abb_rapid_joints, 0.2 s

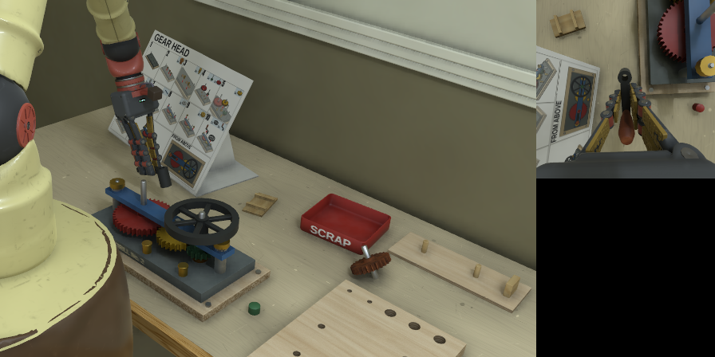R joints -29 45 30 66 -20 53 -39, 621 246 82, -3 -34 -94, -99 12 -1, 17. Torso joints 382. Base. Camera -412 -665 823, 76 44 -48, 54 -84 8
MoveAbsJ [-29.4,44.7,29.8,66.0,-20.3,52.5,-39.2], vmax, fine, tool0;
g_MoveTo 17.3;
Set_torso [381.7];
Set_base [0.0,0.0,0.0];

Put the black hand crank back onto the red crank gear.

MoveAbsJ [-27.9,34.9,32.1,74.4,-16.6,48.5,-43.1], vmax, fine, tool0;
g_MoveTo 8.8;
